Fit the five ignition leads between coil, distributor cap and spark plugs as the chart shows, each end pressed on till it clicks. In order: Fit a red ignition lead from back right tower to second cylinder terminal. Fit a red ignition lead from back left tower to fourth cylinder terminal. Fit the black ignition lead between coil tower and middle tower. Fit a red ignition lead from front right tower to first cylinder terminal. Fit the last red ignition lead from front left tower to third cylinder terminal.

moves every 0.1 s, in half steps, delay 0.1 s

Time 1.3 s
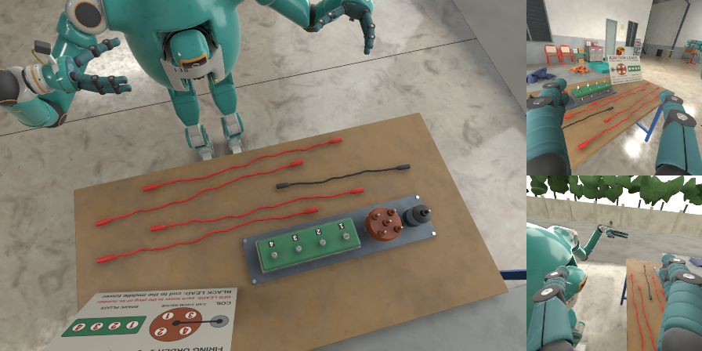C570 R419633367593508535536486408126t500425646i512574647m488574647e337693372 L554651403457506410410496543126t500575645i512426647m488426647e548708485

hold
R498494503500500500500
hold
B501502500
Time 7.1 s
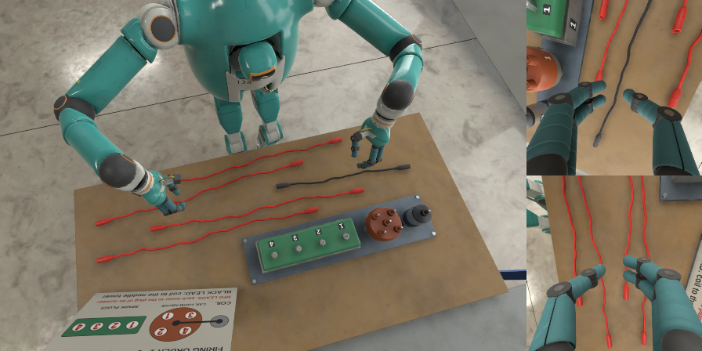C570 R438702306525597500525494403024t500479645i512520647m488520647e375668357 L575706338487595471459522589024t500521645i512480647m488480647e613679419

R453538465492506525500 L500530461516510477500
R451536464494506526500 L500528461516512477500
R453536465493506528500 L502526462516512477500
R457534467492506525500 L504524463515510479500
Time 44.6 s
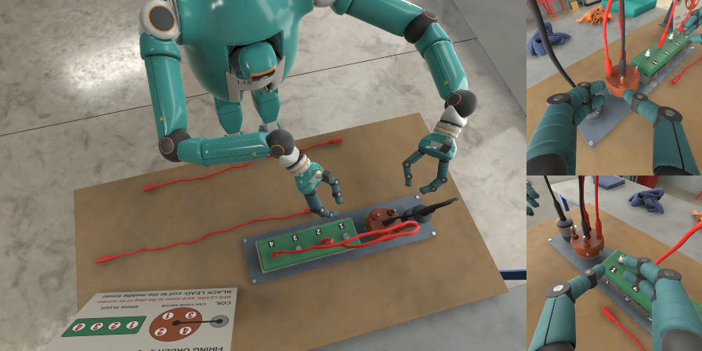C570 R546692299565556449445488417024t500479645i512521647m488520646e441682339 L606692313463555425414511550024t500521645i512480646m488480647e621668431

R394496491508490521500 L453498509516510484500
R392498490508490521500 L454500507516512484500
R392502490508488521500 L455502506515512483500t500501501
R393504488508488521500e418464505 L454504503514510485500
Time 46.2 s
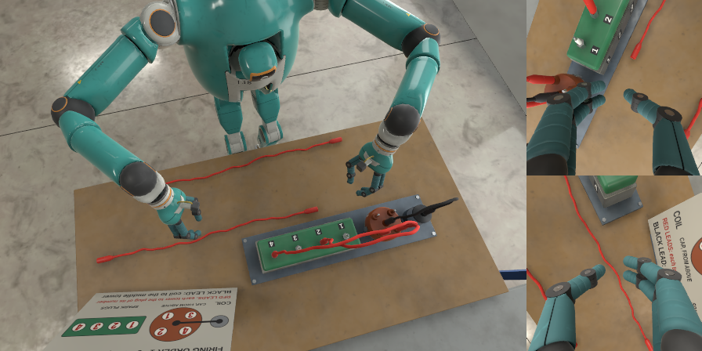C570 R452697287532592477485482403025t500479645i512521647m488520646e381659349 L567698314481592466443518580025t500522646i512480646m488480647e609655403

R399520477503490518500 L458518492511510486500
R398520476503490518500 L458520492510510487500
R398520476503490518500 L458520489510510487500
R399522477503490518500 L459522487511510486500
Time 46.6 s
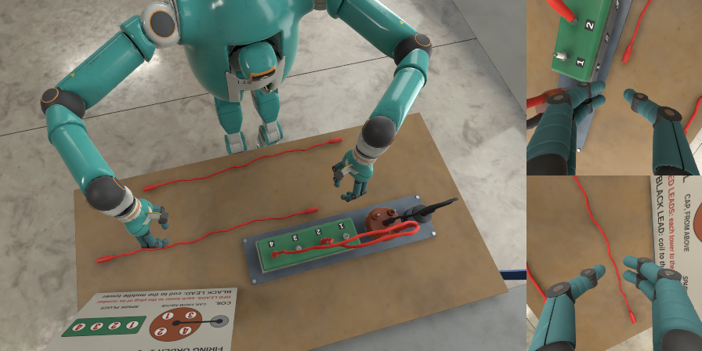C570 R430702282521596482495482402025t500479645i512521647m488520646e376656353 L557702313489596474451517586025t500522646i512480646m488480647e602654394

R400524476503490518500 L458524489511510486500
R400526476502490520500 L459526487509510485500
R403528475502490520500 L460528485509510485500
R404530473502490520500 L460530485510512483500
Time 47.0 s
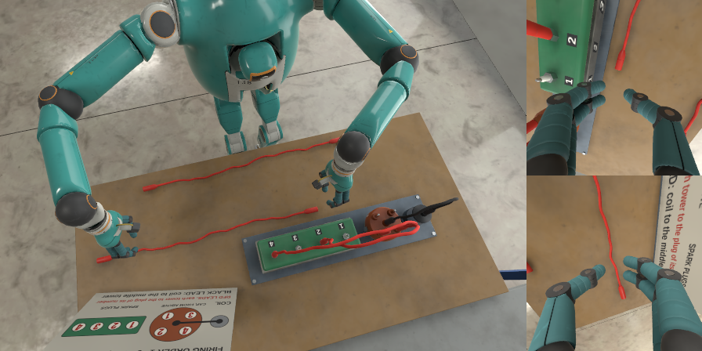C570 R407707276509598485505485401025t500479645i512521647m488520646e375655354 L549707310499598483460515590025t500522646i512480646m488480647e591653384

R407534473501488522500 L461536484511512481500
R415538475503488523500 L466538482510512483500
R429538479503488523500 L472538484512512484500
R450534482502490520500 L480536486509510485500
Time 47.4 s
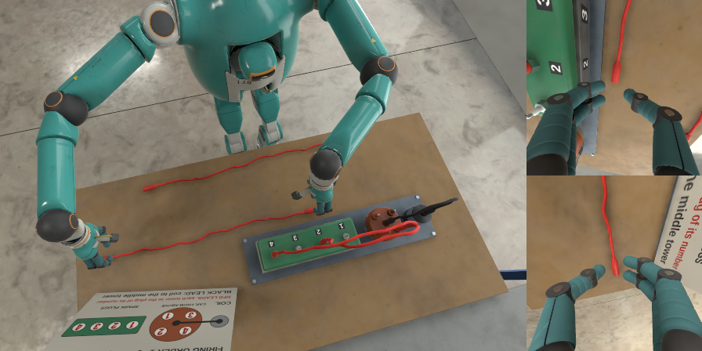C570 R387715270495599488516488402025t500479645i512521647m488520646e378657352 L541715306510599491470512595025t500522646i512480646m488480647e577654376

R470530487500492516500 L487530490508508486500
R485522494500494512500 L494522494506506490500
R494514499500496507500 L498514496503504495500
R500506500
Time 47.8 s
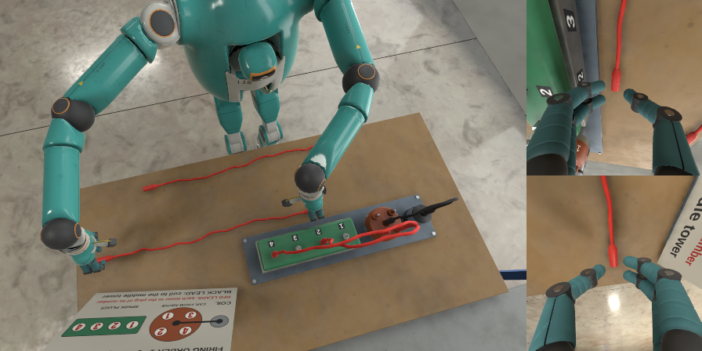C570 R381721268486598488523491403025t500479645i512521647m488520646e381659349 L539720305519598496477509597025t500522646i512480646m488480647e565656372

L500504500
R500500500
hold
R501504498 L500502500
R502520497499500502500 L501518498
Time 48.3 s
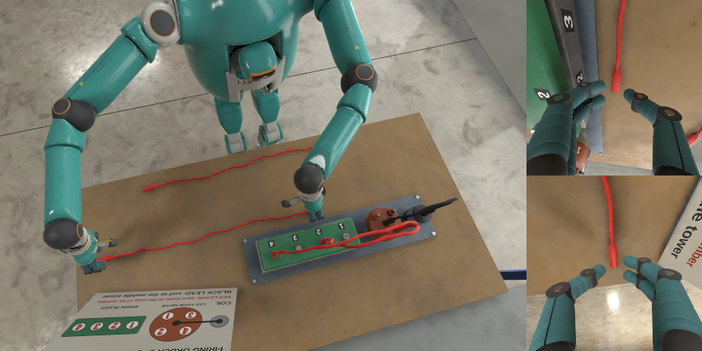C570 R381721268485598487523491403025t500479645i512521647m488520646e381660349 L539721304519598496477509597025t500522646i512480646m488480647e564656372

R500536496 L501536498501502498500
R499542497502500501500 L500540500
R499536497t500503501i500495500m500496500e509510493 L498534499t500495500i500504500m500504500
R501526498t500504501m500495500e504504498 L501526498t500494500m500505500
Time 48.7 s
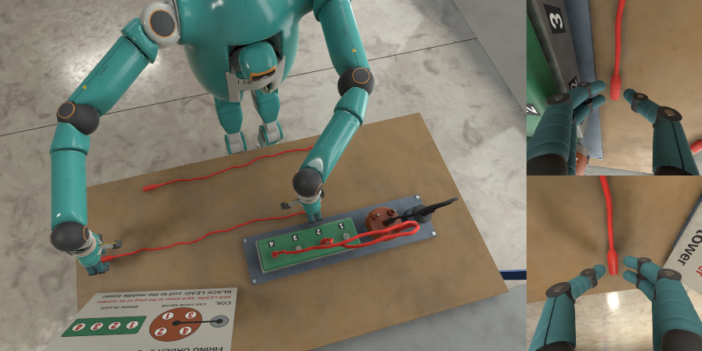C570 R381727267484598487523491403025t500479645i512521647m488520646e383663349 L539727304520598496478508597025t500522646i512480646m488480647e562660372

R502518501t500504500i500495500e503506499 L500518500t500494500i500505500m500505500
Rt500506500i500494500m500495500 L500506500t500494500i500505500m500505500
Rt500506500i500495500m500495500 Lt500494500i500505500m500505500
R500504500t500505500i500494500m500495500 Lt500499500i500502500m500505500
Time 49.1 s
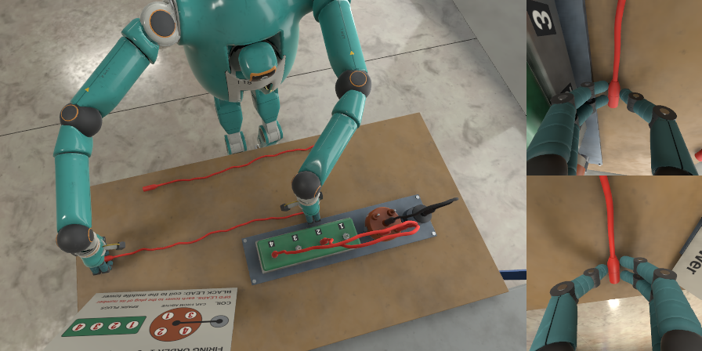C570 R381731267484598487523491403015t500483646i512515647m488515647e384664348 L539731304520598496478509597014t500516646i512484647m488485647e561661372

Rt500502499i500498499m500499500 Lt500485493i500511496m500511496
Rt500516492i500486494m500488495 Lt500471483i500523489m500522489
Rt500531482i500475487m500477488 Lt500461472i500531483m500531482
Rt500539473i500468481m500469482 Lt500463473i500531483
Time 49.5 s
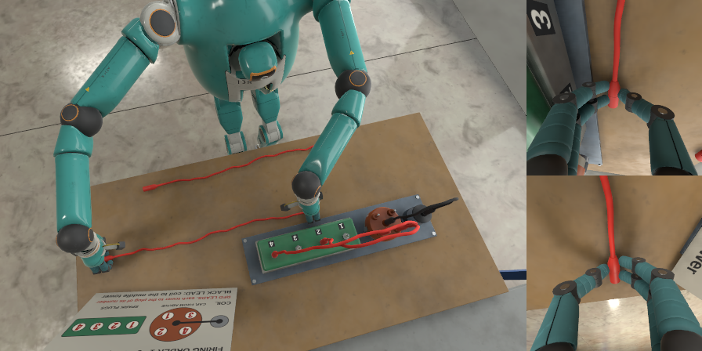C570 R381731267484598488523491403011t500485646i512514647m488513647e384664348 L539731304520598496478509597009t500513645i512486646m488487647e561662372

Rt500537474 Lt500463474
R500498500 L500500500499498502500i500532483
R502482501499502495500i500468482 L499482502495496504500
R505458503497506489500t500536475 L499458506493494508500
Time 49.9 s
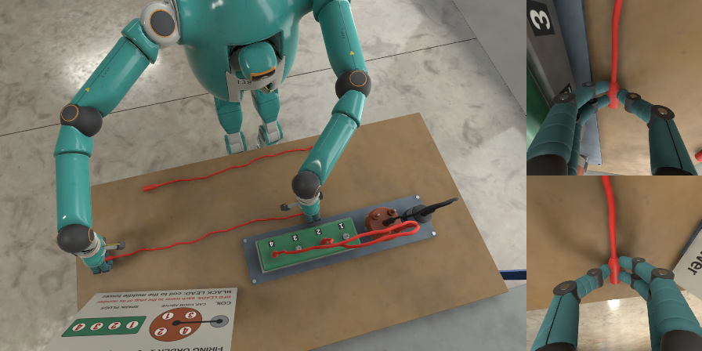C570 R381731267484598488523492403008t500488644i512513646m488512646e384664348 L539731304520598496478509597008t500512644i512486646m488487646e562662372

R513434510496510484500 L501432510488490512500
R524420514496514479500 L503420511485484517500
R539414516496516475500 L509414512483482520500
R551416516496516472500 L512416514485482521500
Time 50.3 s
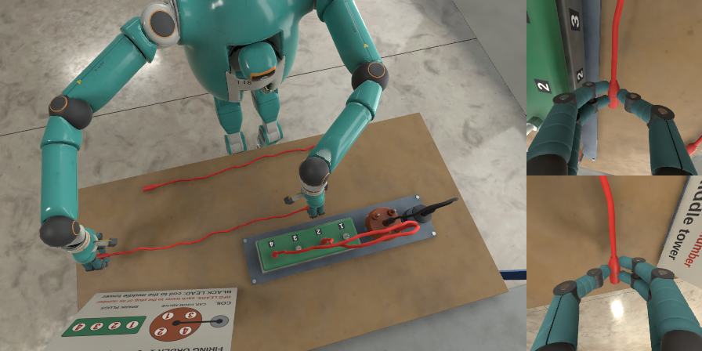C570 R384719269494599486515487402008t500488644i512513646m488512646e378658351 L539718306512599488469515594008t500512644i512486646m488487646e573656375

R563422519496518472500 L517422515485480521500
R572428520497518473500 L518428513484480523500
R579436519497518473500 L522438513482480522500
R585444518497518473500e488482512 L525444513484480519500
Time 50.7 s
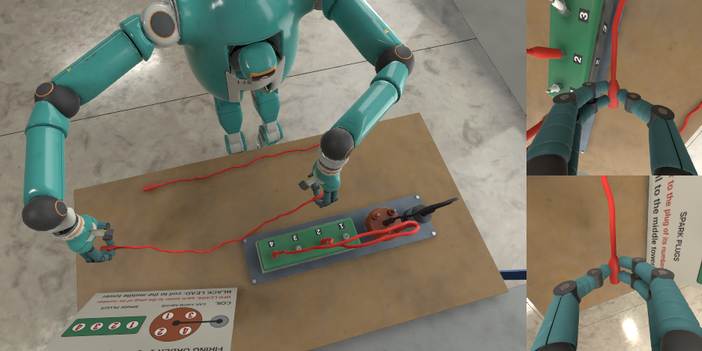C570 R398701273512598482499482402008t500488644i512513646m488512646e374652355 L542701309498597477453520586008t500511644i512486646m488487646e588650382

R589450518496518475500 L524450510486482520500
R592454517496518475500 L527456509486482520500
R595460517496518475500 L529460510484480519500
R596466518495518476500 L527466509485482517500t500464475i500532481m500531482
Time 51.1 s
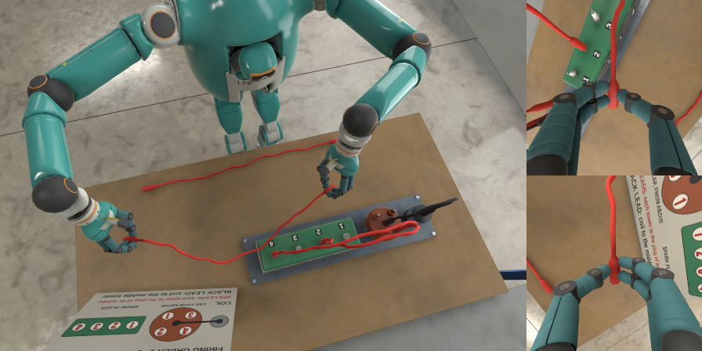C570 R418689277528593477481482403008t500488644i512513646m488512646e372650357 L547689311488593464438521575008t500511644i512486646m488487646e599649390

R599472517495518476500 L528472507485482517500
R600474515495516476500 L529472506485482517500
R600478515496516479500 L530478504485482517500
R603480515496518479500 L530480504485482514500
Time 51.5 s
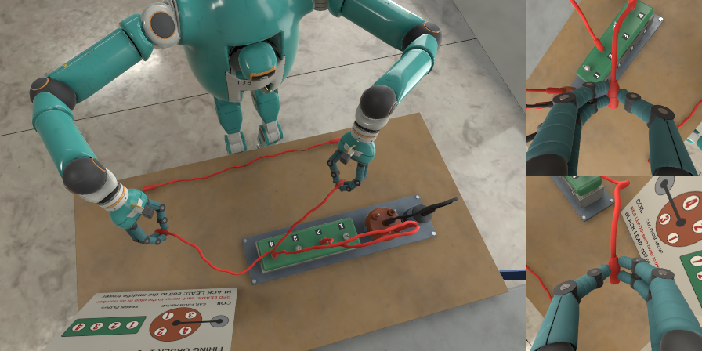C570 R440683281540587470466483408008t500488644i512513646m488512646e373651356 L553682312483586452425520563008t500512644i512486646m488488646e607649399

R604486513494518478500e524512479 L530484504485482514500
R604488513494516478500 L528486503485482514500e522518537
R603490515493516480500 L530490501485482514500
R604496513493516480500 L531496500485484514500
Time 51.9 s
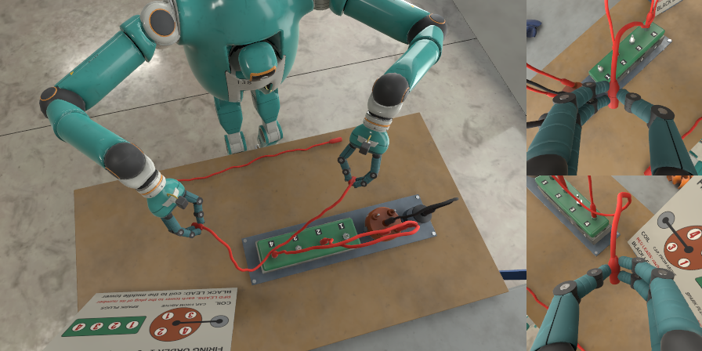C570 R463678284548578461451487414008t500488644i512513646m488512646e379654351 L560678313481577440415518549008t500512644i512486646m488488646e612651407

R605494511493516480500t500535476i500467481 L529492498483484513500
R605500511492516482500 L529496498484482511500
R606502509491516480500 L528500496484484511500t500465476
R607506508491516480500 L528502496481484512500
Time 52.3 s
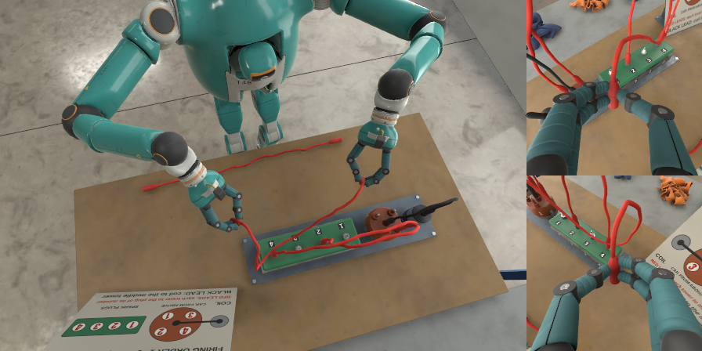C570 R486678287553569451439490421008t500487644i512513646m488512646e390661343 L566677312483568429408514536008t500512644i512486646m488488646e616655414

R605510507491514483500 L527506493481484512500
R605512507490514482500 L528510491482484510500
R606514502488514481500e590542486 L528512489480484509500
R604518501488514481500e591540491 L527514486480486509500
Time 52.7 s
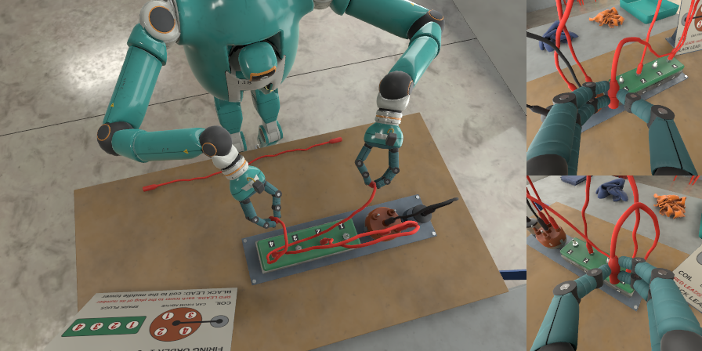C570 R510679289556557440430495429008t500487644i512513646m488512646e409670337 L572678311487556418403510523008t500512644i512486646m488488646e619660420

R605522500487514483500 L525518482478486510500
R602526497484512484500 L524522479478486510500
R601528495482512483500 L520526477479488508500
R598534491482510483500e591540524 L520528475477488507500
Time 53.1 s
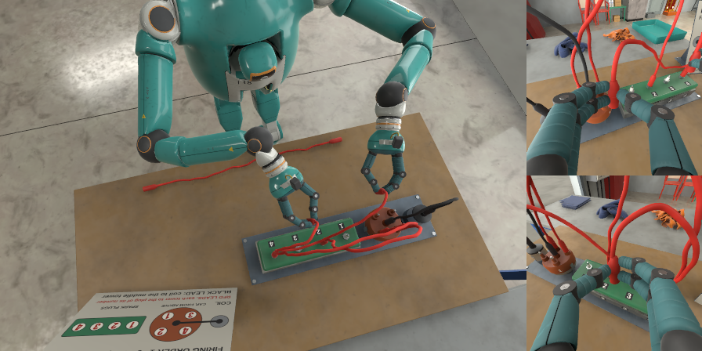C570 R533683288556544430422498437008t500487644i512513646m488512646e430680337 L578681307492542410401505511008t500512644i512486646m488488646e618669424

R589536488483508485500e583536528 L519532472478490506500
R575534487484506488500e579548543 L515532471479492504500
R559534486486506489500e569552548 L510530476482494503500
R545528487489504491500e553540543 L506524478486494501500e454578496
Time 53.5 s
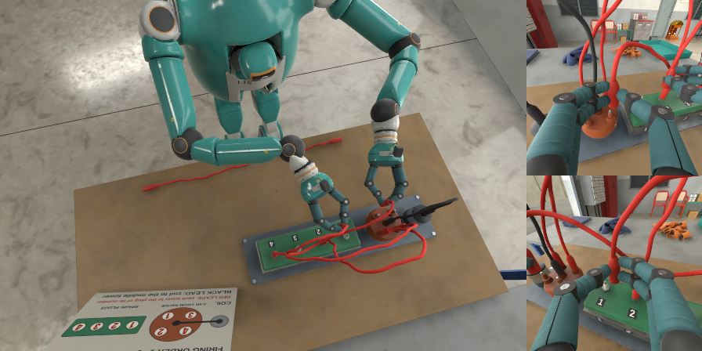C570 R553690286555528422418501443008t500487644i512513646m488512646e449690344 L581687300497527404400502503008t500512644i512486646m488488646e613684424

R527518490491502495500e535526530 L505516484490496501500e449576495
R515512495494500499500e520516521 L503512490493498500500e461556500
R507508497 L502506497e479528499
R503502499498500499500
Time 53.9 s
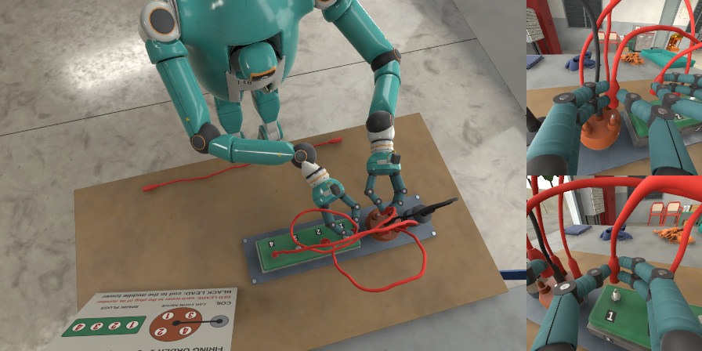C570 R560694284555520419417501444008t500487644i512513646m488511646e458696351 L583691297500518402400501501008t500512644i512486646m488488646e604698424

R500500500 L500502500
hold
hold
hold
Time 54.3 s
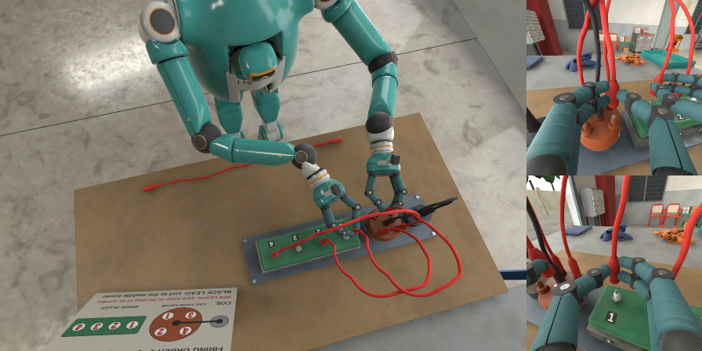C570 R561694283555520419417501444008t500487644i512513646m488512646e459696352 L583691296500518402400501501007t500512644i512486646m488488646e603699424

hold
hold
hold
hold
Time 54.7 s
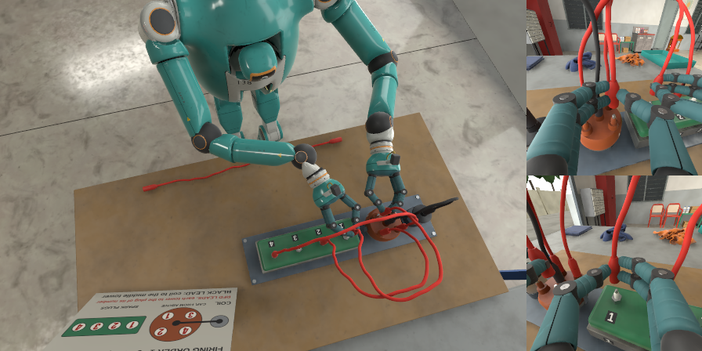C570 R561695283555520419417501444008t500487644i512513646m488511646e459696352 L583691296500518402400501501007t500512644i512486646m488488646e603699424

hold
Lt500465477i500533481
hold
hold
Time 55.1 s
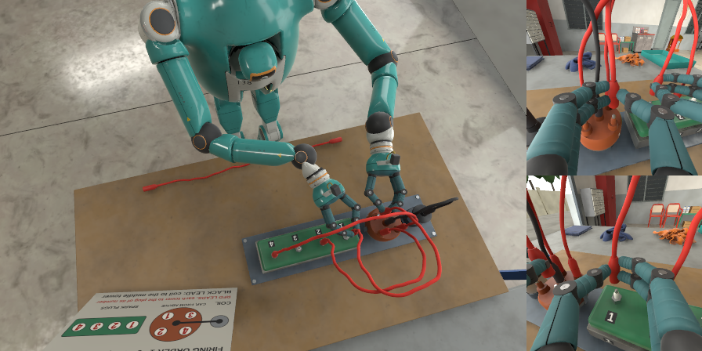C570 R561695283555520419417501444008t500487644i512513646m488511646e458696352 L583691296500518402400501501007t500512644i512486646m488488646e603699424

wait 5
Rt500535477i500466480
hold
hold
hold
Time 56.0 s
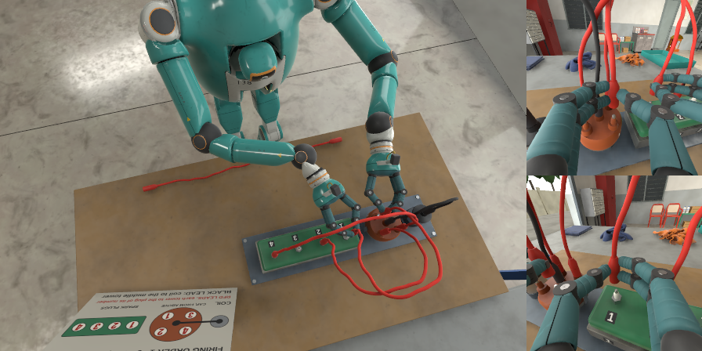C570 R561695283555520419417501444008t500487644i512513646m488511646e458696352 L583691296500518402400501501007t500512644i512486646m488488646e603699424

hold
R500512500501500503500 L499512502502500497500e487516502
R498522499503500507500 L498524503501500494500e475530506
R497524501 L498526503500500496500e475530506
R499518502501500503500 L499518502e481522505
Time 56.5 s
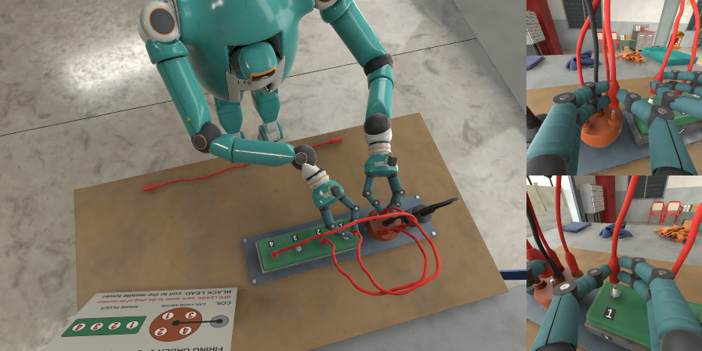C570 R560697283554522419417499444008t500487644i512513646m488511646e459697352 L582694297500519402400504501007t500512644i512486646m488488646e601702424

R500522500 L499522502e484520504
R500522500 L500524500e484520504
R500530500 L501530498t500466478i500533480m500531482e482518503
R503532499502500501500e507514516 L499532497501500498500e482516503
